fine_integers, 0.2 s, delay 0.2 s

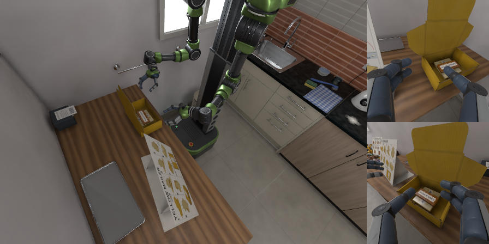R 492 -94 1042, 77 56 -31, 59 -81 0, 50, tips 0 -34 145, 12 33 147, -12 33 146. L 500 162 1025, 82 -43 -38, -47 -88 0, 64, tips 0 41 145, 12 -40 146, -12 -40 147. Base. Camera 843 658 1834, -41 -41 -81, -80 59 11
49183,-9394,104247,-21698,-7064,-15804,4967,0,-3404,14539,1152,3270,14675,-1151,3276,14633,49962,16182,102539,23312,-5850,15729,6372,0,4096,14532,1151,-3993,14644,-1151,-3979,14688,0,0,0

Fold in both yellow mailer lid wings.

53219,-13334,102343,-22470,-6303,-16008,4966,0,-3412,14537,1151,3298,14680,-1152,3282,14627,55802,15769,101111,23184,-5565,16105,5318,0,3596,14532,1152,-3493,14644,-1152,-3479,14688,-1,5,1
